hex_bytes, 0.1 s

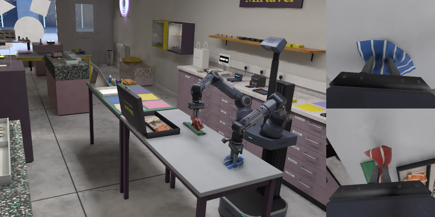R 271 761 2221, 0 100 1, -96 0 -27, 9. L 476 890 1792, -4 100 8, -18 -8 98, 40. Base. Camera 1774, 1 30 95, 100 -4 0

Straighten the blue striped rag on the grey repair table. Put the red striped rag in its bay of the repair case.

800800800800800800FD6800800800800800800A2D800800800
